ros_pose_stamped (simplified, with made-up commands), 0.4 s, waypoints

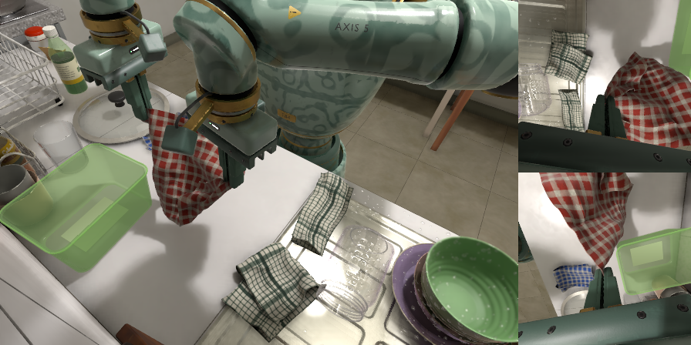R 547 -52 506, 0 0 -100, 100 8 0, 2. L 551 133 476, 0 0 -100, -15 -99 0, 3. Base. Camera 770 325 810, -55 -37 -75, -58 82 2
right_pose: {position: {x: 0.5465, y: -0.0521, z: 0.5060}, orientation: {x: -0.678, y: -0.735, z: 0.000, w: 0.003}}
right_gripper: {position: 0.0018}
left_pose: {position: {x: 0.5510, y: 0.1333, z: 0.4764}, orientation: {x: 0.997, y: -0.075, z: 0.002, w: 0.000}}
left_gripper: {position: 0.0029}
base: {forward: 0.0000, left: 0.0000, turn_left: 0.000}

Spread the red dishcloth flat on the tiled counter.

right_pose: {position: {x: 0.5465, y: -0.0521, z: 0.5060}, orientation: {x: -0.677, y: -0.736, z: 0.000, w: 0.004}}
right_gripper: {position: 0.0001}
left_pose: {position: {x: 0.5509, y: 0.1330, z: 0.4761}, orientation: {x: 0.997, y: -0.077, z: 0.002, w: 0.000}}
left_gripper: {position: 0.0049}
base: {forward: 0.0000, left: -0.0002, turn_left: 0.000}
